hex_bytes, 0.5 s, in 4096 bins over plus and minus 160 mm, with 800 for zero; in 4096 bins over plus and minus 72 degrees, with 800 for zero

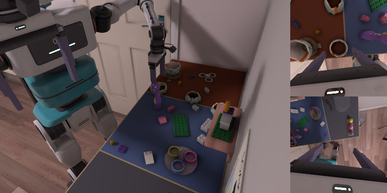R -251 261 369, 0 100 0, -70 0 -71, 128. L 26 602 876, -1 100 0, -42 0 -91, 111. Base. Camera 1472, -5 63 77, 100 8 0

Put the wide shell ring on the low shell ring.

8008008008008008000008087FA8CC80A8027FB217800800800
